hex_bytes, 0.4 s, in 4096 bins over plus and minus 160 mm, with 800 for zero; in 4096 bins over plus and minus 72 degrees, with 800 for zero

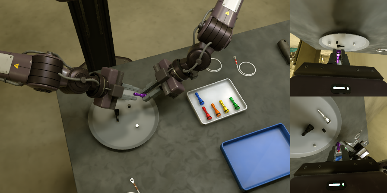R -29 726 412, 70 68 21, 25 -51 82, 17. L 10 756 423, -73 64 -25, 32 0 -95, 15. Base. Camera 824, 1 88 48, 100 -1 0

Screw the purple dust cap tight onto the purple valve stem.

8007FE8067FB7FE24BD8A800800800800800800FFF800800800
